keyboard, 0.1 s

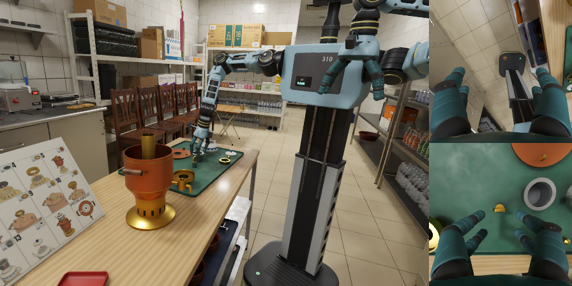R -63 410 1129, -17 98 8, 45 0 89, 48, tips 19 -32 131, 19 32 131, -19 33 131, -19 -32 131. L 356 45 626, 0 100 0, -71 0 70, 112, tips 19 66 131, 19 -66 131, -19 -66 131, -19 66 131. Base. Camera 510, 1 31 95, 100 -5 0

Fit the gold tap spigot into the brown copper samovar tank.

R> f7 q1
